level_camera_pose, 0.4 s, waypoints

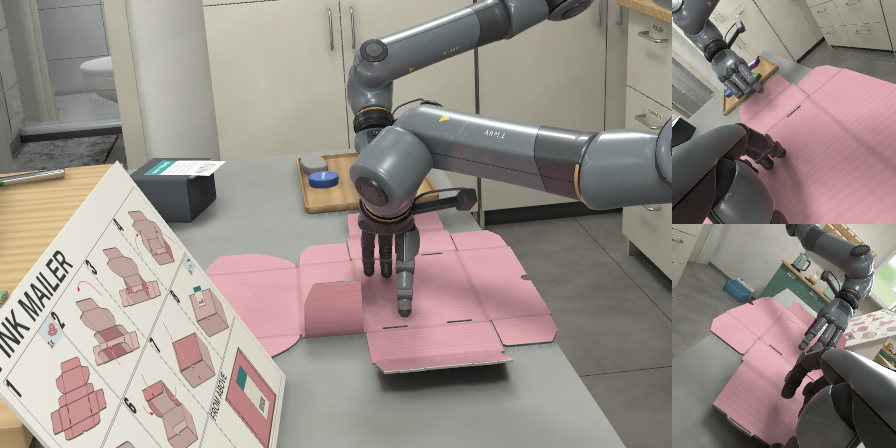R 51 524 1443, 0 98 -20, 5 -20 -98, 28, tips 17 15 109, 27 75 109, 6 44 75, -13 40 67. L 44 525 1174, -2 100 3, 4 3 -100, 96, tips 18 11 122, 29 -107 123, 6 -106 125, -18 -106 121. Base. Camera 1321, -2 35 94, 100 7 0
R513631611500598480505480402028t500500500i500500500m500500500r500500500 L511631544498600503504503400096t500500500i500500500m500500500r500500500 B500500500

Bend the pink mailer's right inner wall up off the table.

R513631609501598479506479402012t501508497i500499500m500500499 L511635543500600499505499400096t500496501i500501500m500492500
